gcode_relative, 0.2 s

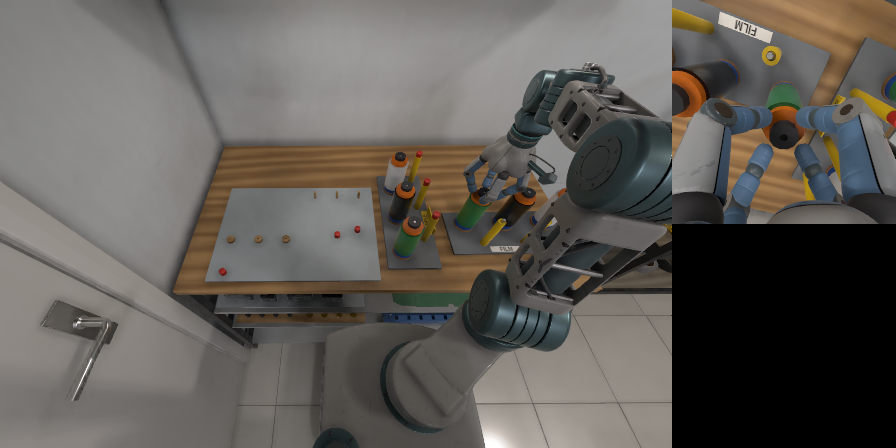R 496 -213 166, 0 0 -100, 38 92 0, 42, tips 0 -30 158, 31 0 157, 0 30 157, -31 0 158. Base. Head 2 55. Camera 12 165 686, 57 2 -82, 3 -100 0

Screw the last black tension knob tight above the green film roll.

G91 G1 X0.0 Y0.3 Z0.1 A0.0 B-0.1 C23.2 S41.9
